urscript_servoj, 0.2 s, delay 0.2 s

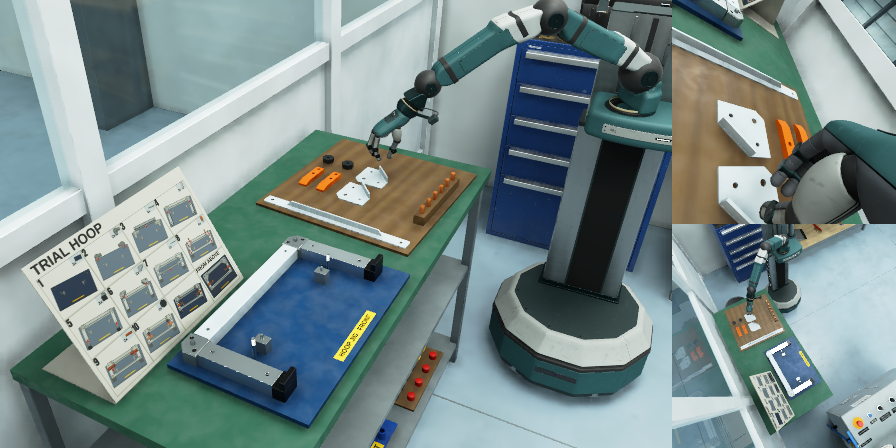R joints 57 55 70 17 -10, 457 -605 912, -8 -7 -99, 65 -76 0, 16, tips 16 32 124, 21 63 125, 5 63 125. Torso joints 647. Base. Camera 1981 -20 1746, -75 -36 -55, -44 90 1
servoj([1.0023, 0.9579, 1.2304, 0.2980, -0.1763])
rq_move(213)
set_thumb([0.016, 0.032, 0.124])
set_index([0.021, 0.063, 0.125])
set_middle([0.005, 0.063, 0.125])
set_torso([0.647])
set_base([0.000, 0.000, 0.0000])

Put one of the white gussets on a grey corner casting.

servoj([1.0176, 1.0253, 1.2397, 0.2224, -0.1870])
rq_move(251)
set_thumb([0.016, 0.037, 0.124])
set_index([0.021, 0.059, 0.125])
set_middle([0.005, 0.060, 0.125])
set_base([0.000, 0.000, 0.0001])
